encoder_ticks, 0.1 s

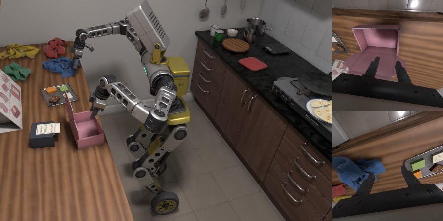R joints 114 71 -116 92 -87 71 -163, 496 -423 116, 29 2 -96, -5 100 0, 74. L joints 110 69 -90 124 -86 82 -126, 415 236 206, 36 -16 -92, 7 99 -14, 44. Torso joints 356. Base. Camera 434 1441 1141, -24 -76 -60, -97 24 8
3349,2858,727,3089,1058,2852,189,74,3301,2829,1027,3454,1071,2982,611,44,356,0,0,2048

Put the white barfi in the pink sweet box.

3350,2862,727,3093,1057,2852,188,74,3302,2828,1027,3454,1071,2983,612,44,356,0,0,2110
